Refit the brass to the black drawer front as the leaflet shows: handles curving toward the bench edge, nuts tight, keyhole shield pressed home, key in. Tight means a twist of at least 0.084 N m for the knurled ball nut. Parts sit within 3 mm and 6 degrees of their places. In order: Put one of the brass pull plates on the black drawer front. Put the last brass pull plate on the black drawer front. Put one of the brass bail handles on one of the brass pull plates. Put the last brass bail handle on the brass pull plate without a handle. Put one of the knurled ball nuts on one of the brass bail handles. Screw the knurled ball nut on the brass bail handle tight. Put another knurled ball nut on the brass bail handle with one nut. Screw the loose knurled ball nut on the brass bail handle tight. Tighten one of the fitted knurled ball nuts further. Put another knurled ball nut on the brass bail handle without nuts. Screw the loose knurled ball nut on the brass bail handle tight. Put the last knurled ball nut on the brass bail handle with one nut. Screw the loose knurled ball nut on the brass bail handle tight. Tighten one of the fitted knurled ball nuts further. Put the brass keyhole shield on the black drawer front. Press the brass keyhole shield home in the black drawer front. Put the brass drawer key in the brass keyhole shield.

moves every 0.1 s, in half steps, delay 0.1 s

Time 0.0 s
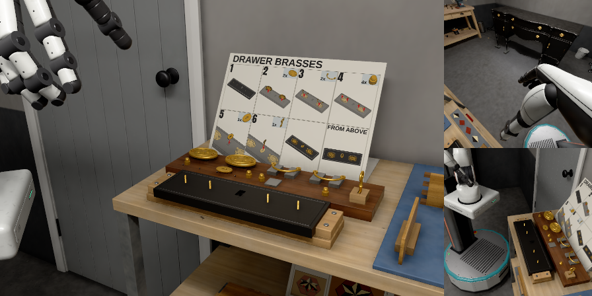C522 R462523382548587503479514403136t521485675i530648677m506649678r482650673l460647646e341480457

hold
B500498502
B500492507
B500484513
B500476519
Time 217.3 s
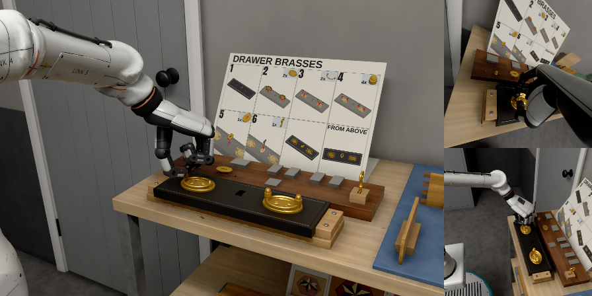C522 R479603466501600501587499549000t516554656i532578658m509563601r486559591l470557582e428520347

Rt508503497i495497497
Rt508504497
Rt507505497i498496498
Rt504500499i499501500
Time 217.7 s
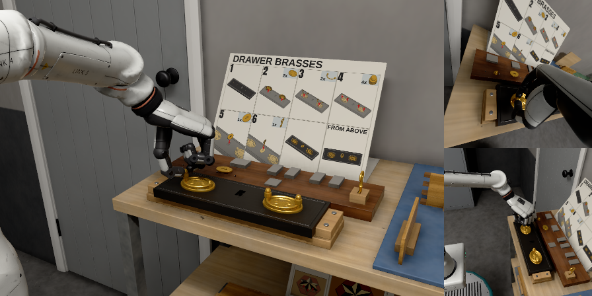C522 R479603466501600501587499549000t523552655i526579657m509563601r486559591l470557582e428520347

Rt502497499i499504500
Rt501496499i499506500
Rt497497500i502504500
Rt491500500i507500500
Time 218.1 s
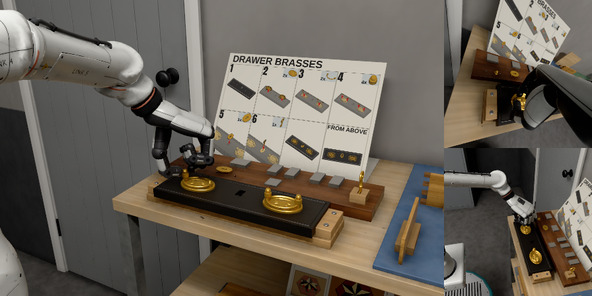C522 R479604466501600501587499549004t524548654i526584656m509563601r486559591l470557582e428520347

Rt487504500i511495500
Rt488507500i510493500
Rt495507500i505494500
Rt501506500i499494499
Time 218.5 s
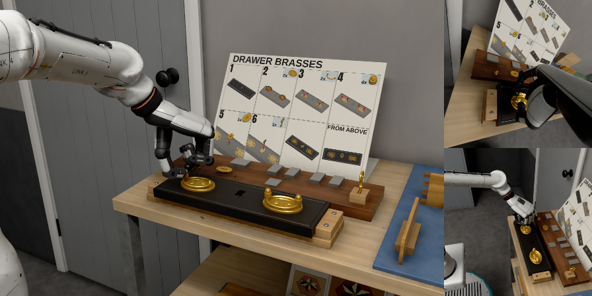C522 R479604466501600501587499549000t510554654i539578657m509563601r486559591l470557582e428520347

Rt505506499i496494498
Rt506505499i496495498
Rt505503500i497497499
Rt506502499i497497498
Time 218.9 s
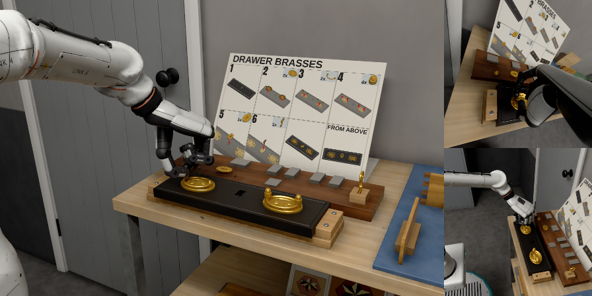C522 R479603466501600501587499549000t513557655i536576657m509563601r486559591l470557582e428520347

Rt507501499i496497498
Rt508501498i495498497
Rt508502498i494498497
Rt508503497i495497497
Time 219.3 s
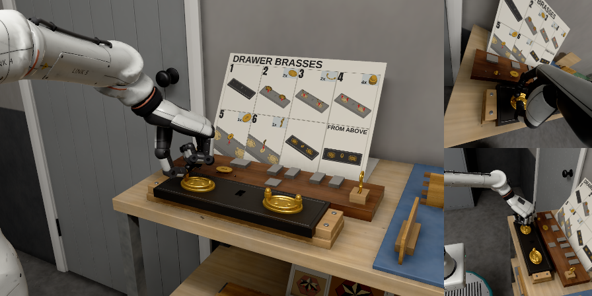C522 R479603466501600501587499549000t518553655i531579657m509563601r486559591l470557582e428520347

Rt508504497i496497498
Rt508505497
hold
Rt503498499i499503500
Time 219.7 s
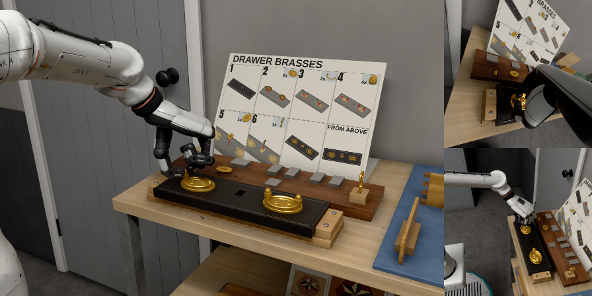C522 R479603466501600501587499549000t524552655i526579657m509563601r486559591l470557582e428520347

Rt502495499i499506500
Rt499495500i500505500
Rt493498500i505502500
Rt488503500i510497500
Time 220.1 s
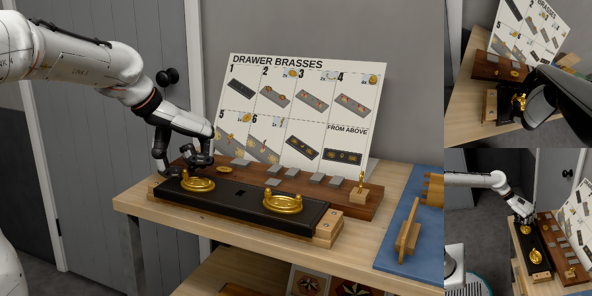C522 R479604466501600501587499549005t523547655i527584656m509563601r486559591l470557582e428520347

Rt487507500i511494500
Rt492507500i507493500
Rt498507500i501494500
Rt504506499i497494499
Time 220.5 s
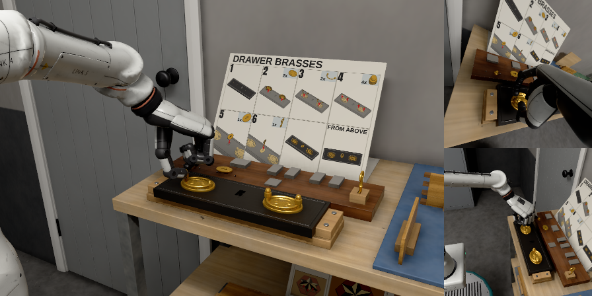C522 R479604466501600501587499549000t511555655i538577657m509563601r486559591l470557582e428520347

Rt506506499i496494498
Rt505503500i497497499
Rt505502499
Rt506502499i496497498
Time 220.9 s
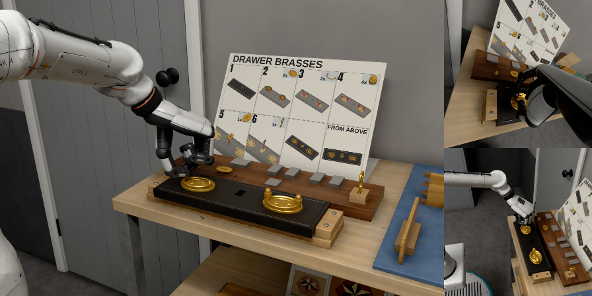C522 R479603466501600501587499549000t513557655i536576658m509563601r486559591l470557582e428520347

Rt507501498i495498497
Rt509502498i495498497
Rt509502498i495497497
Rt508503497i495497497
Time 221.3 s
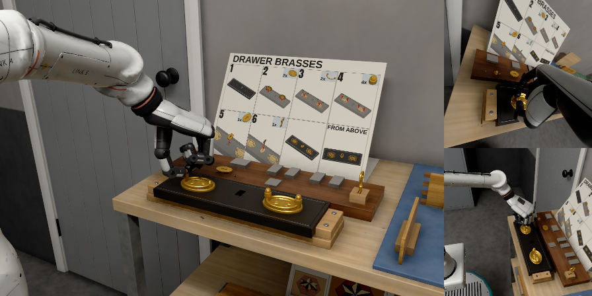C522 R479603466501600501587499549000t519553656i530579657m509563601r486559591l470557582e428520347

Rt508504497
Ri499496498
Rt503499499i500501500
Rt501496499i499505500
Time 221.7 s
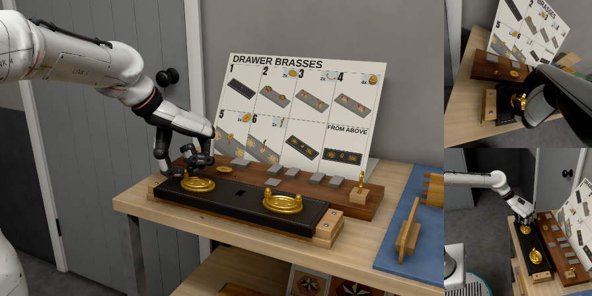C522 R479604466501600501587499549000t524551655i526579656m509563601r486559591l470557582e428520347

hold
Rt496497500i503503500
Rt491501500i509499500
Rt487505500i512495500
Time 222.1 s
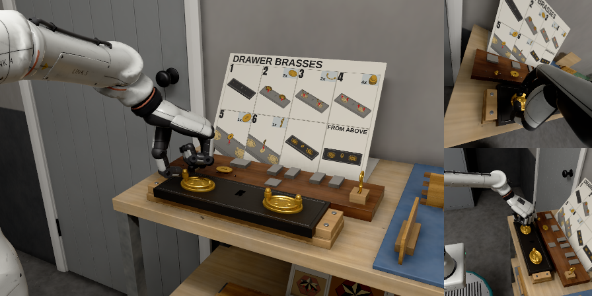C522 R479604466501600501587499549004t520548654i530584657m509563601r486559591l470557582e428520347

Rt489507500i509494500
Rt495507500i503494500
Rt502506500i498494499
Rt506506499i496494498
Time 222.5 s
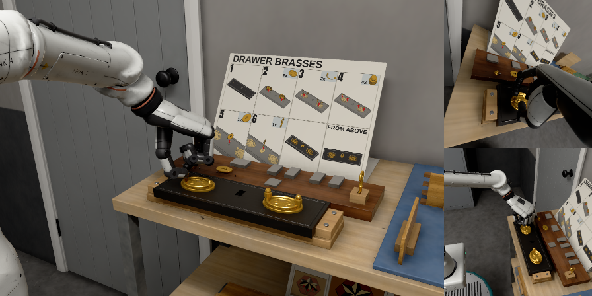C522 R479604466501600501587499549000t511556654i538576656m509563601r486559591l470557582e428520347

Rt506504500i496496499
hold
Rt505502499i496497498
Rt507502498i496497497
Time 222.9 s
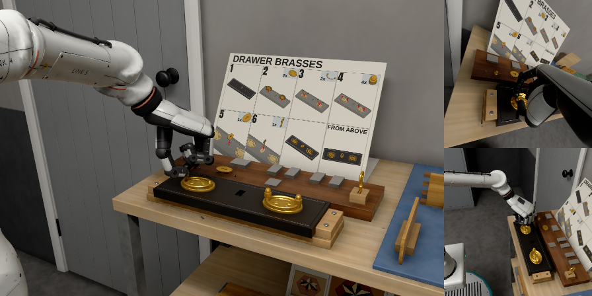C522 R479603466501600501587499549000t513556656i535576658m509563601r486559591l470557582e428520347

Rt508501498i495498497
Rt508502497i495497497
Rt508503497i495497497
Rt508504498i496497498
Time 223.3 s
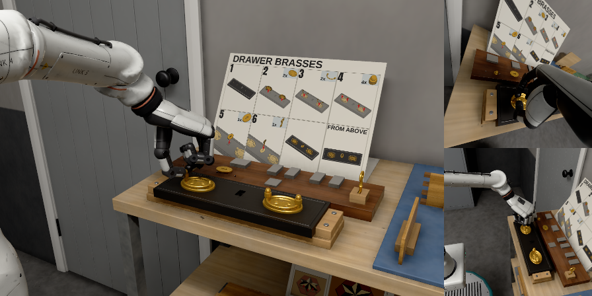C522 R479603466501600501587499549000t519552655i529579657m509563601r486559591l470557582e428520347

Rt507505497
Rt504500499i499501500
Rt502497499i499503500
Rt501495500i499505500
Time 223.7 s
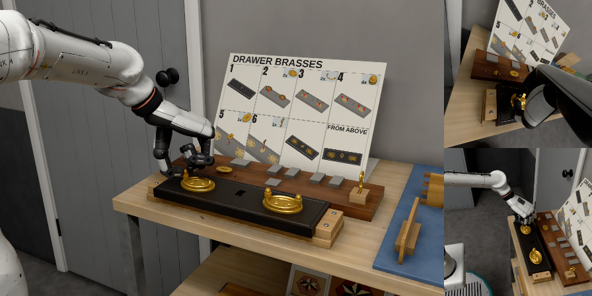C522 R479604466501600501587499549000t525551655i526580657m509563601r486559591l470557582e428520347

Rt498496500i501504500
Rt492499500i506501500
Rt488504500i511497500
Rt488507500i511494500
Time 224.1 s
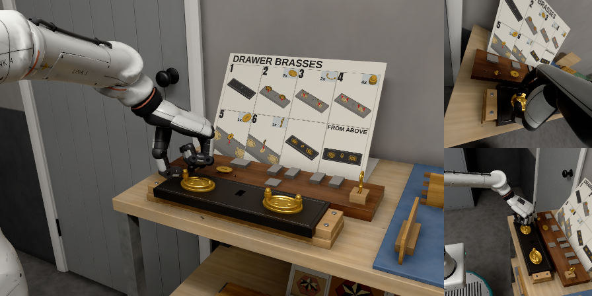C522 R479604466501600501587499549003t517549655i532583657m509563601r486559591l470557582e428520347

Rt493507500i506494500
Rt499506499i500494499
Rt504506499i496494498
Rt506506499i496494498
